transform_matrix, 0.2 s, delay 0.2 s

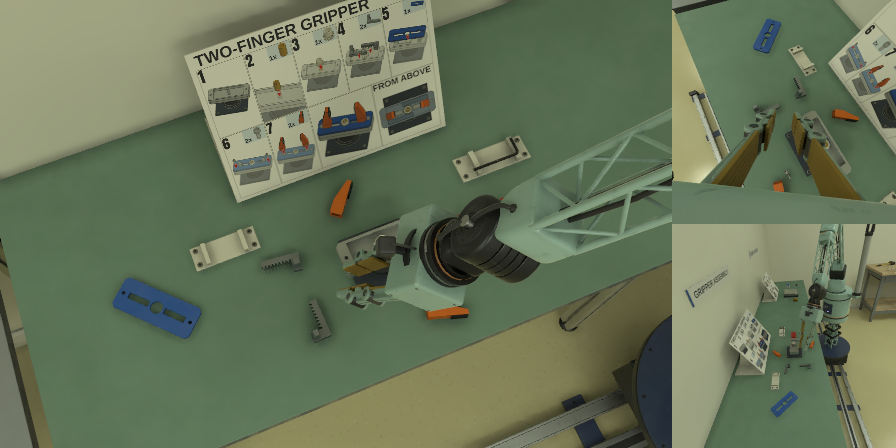R 846 427 121, 48 16 -86, 31 -95 0, 34. Base. Camera 680 740 1244, 20 -31 -93, -85 -52 -1
matrix: 0.820 0.309 0.481 0.846 0.268 -0.951 0.155 0.427 0.506 0.001 -0.863 0.121; gripper: 0.034
base: 0.000 0.000 0.000

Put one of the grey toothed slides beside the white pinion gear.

matrix: 0.724 0.535 0.435 0.851 0.423 -0.843 0.332 0.452 0.544 -0.057 -0.837 0.112
